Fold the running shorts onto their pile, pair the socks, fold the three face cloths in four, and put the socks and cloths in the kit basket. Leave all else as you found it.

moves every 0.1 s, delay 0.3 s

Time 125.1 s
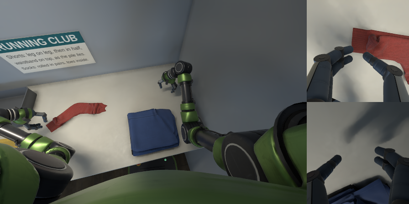C561 R523675375500600500594500466069t500456646i512543647m488542647e548645288 L330671310500600500561500579020t500519645i512482647m488482647e395638261

R501475499e500474501 L501474499e499474501
R501475499e500474501 L501474499e499474501
R501479499e500475500 L501478499e500475500
R501486499e500480499 L502486499e501480500
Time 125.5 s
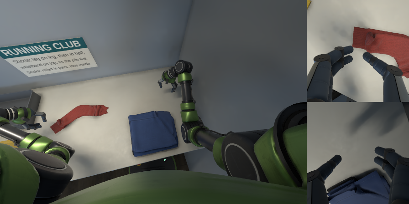C561 R523673376500600500594500466069t500456646i512543647m488542647e548646288 L330669310500600501561500579020t500519645i512482647m488482647e395638261

hold
hold
L501498499500500500500
hold
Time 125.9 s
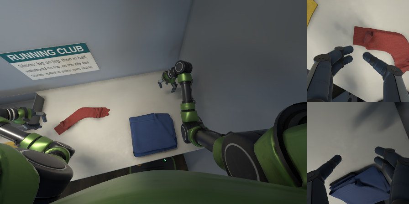C561 R523675375500600500594500466069t500456646i512543647m488542647e548646288 L330670310500600501561500579020t500519645i512482647m488482647e395639261

hold
hold
L501499499 B500502501
B500508502
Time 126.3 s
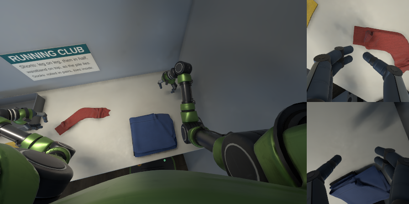C561 R523675375500600500594500466069t500456646i512543647m488542647e548647288 L330671310500600500562500579020t500519645i512482647m488482647e395639261

B499516504
B498524506
B498531509
B498538511
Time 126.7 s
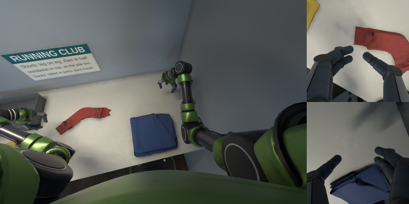C561 R522675375500600500594500466069t500456646i512543647m488542647e547647288 L329670310499600500561500579020t500519645i512482647m488482647e394639261

B497544512
B497549513
L500499499 B497553514
B496557516
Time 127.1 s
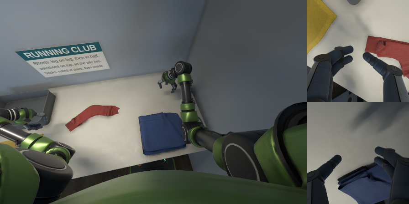C561 R523675375500600500594500466069t500456646i512543647m488542647e550647288 L330671310500600500561500579020t500519645i512482647m488482647e397639261

B496560517
B496562517
B496563517
B496562518
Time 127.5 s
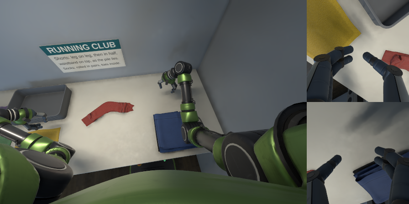C561 R523675375500600500594500466069t500456646i512543647m488542647e551647287 L330671310500600500561500579020t500519645i512482647m488482647e398639262

B496561517
B496559516
B496557516
B496553515
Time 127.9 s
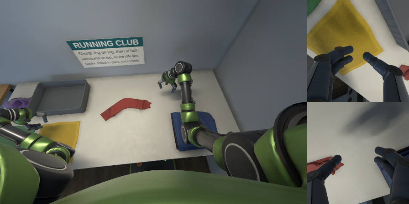C561 R523675375500600500594500466069t500456646i512543647m488542647e552647288 L330671310500600500561500579020t500519645i512482647m488482647e399639262

B497548513
B497542511
B498535510
B498528508
